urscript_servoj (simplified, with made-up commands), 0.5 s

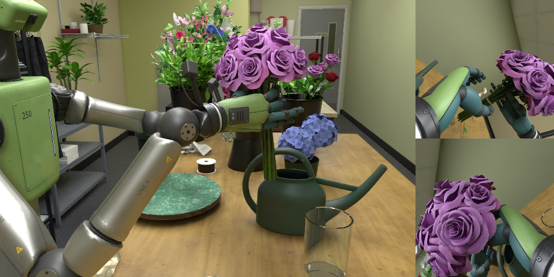R joints 46 21 -16 103 46 -42 92, 667 -95 406, 33 93 13, 94 -34 1, 38, tips 12 25 127, 25 82 128, 2 74 123, -16 134 108, -35 118 92. L joints 68 31 -64 88 136 1 21, 670 -29 358, 5 -99 15, -98 -8 -17, 73, tips 11 -8 124, 22 -95 125, 4 -95 126, -12 -97 122, -27 -96 107. Camera 578 -861 512, -3 96 -26, 100 3 -2
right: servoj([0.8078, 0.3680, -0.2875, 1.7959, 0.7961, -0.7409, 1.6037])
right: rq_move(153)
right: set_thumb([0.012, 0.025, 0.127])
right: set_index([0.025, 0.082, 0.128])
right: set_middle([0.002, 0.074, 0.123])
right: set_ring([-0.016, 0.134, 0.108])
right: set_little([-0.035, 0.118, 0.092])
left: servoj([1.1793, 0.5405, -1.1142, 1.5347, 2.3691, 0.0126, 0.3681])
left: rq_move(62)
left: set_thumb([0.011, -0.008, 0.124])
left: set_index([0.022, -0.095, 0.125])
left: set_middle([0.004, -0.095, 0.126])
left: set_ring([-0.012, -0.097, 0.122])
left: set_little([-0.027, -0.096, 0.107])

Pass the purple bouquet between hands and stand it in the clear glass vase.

right: servoj([0.9789, 0.4360, -0.3286, 1.5177, 0.9101, -0.7620, 1.4479])
right: rq_move(193)
right: set_thumb([0.016, 0.059, 0.117])
right: set_index([0.024, 0.068, 0.127])
right: set_middle([0.004, 0.060, 0.118])
right: set_ring([-0.016, 0.133, 0.108])
right: set_little([-0.035, 0.118, 0.091])
left: servoj([1.5516, 0.6699, -1.5540, 1.5514, 2.4381, 0.1227, 0.3580])
left: rq_move(63)
left: set_middle([0.004, -0.096, 0.126])
left: set_ring([-0.012, -0.097, 0.121])
left: set_little([-0.028, -0.096, 0.106])
